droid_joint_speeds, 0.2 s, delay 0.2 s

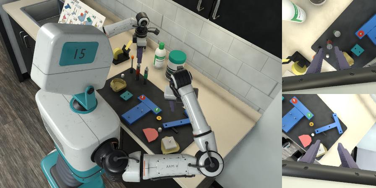R joints 98 42 -58 112 -89 113 29, 447 -179 261, 34 5 -94, 60 -78 17, 61. L joints 98 32 -77 57 -94 107 -9, 591 281 177, 2 0 -100, -57 -82 -1, 39. Torso joints 375. Base. Camera -187 -547 1073, 49 49 -73, 76 -64 9

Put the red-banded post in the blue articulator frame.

[0.00, 0.00, 0.00, 0.00, 0.00, 0.00, 0.00, 0.53, 0.00, -0.02, -0.01, -0.03, 0.00, 0.01, 0.00, 0.70, 0.000, 0.000, 0.000, 0.00]
